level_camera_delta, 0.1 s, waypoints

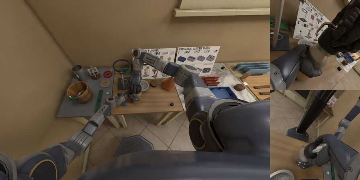R 18 559 387, 0 100 -1, -20 -1 -98, 62, tips 15 10 124, 21 87 126, 4 87 125, -13 83 121, -28 85 109. L 31 675 384, 93 35 -8, -9 0 -100, 65, tips 15 -6 124, 22 -85 125, 5 -87 125, -12 -90 121, -27 -90 109. Base. Head -13 57. Camera 768, 0 84 55, 100 0 0

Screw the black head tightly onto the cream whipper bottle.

R500503500501518500485t505554480i499467494m500478496r500497500l500496500 L501499500500500500485t502446485i498527496m499515497r501509500l500505501 B500500500 E500499
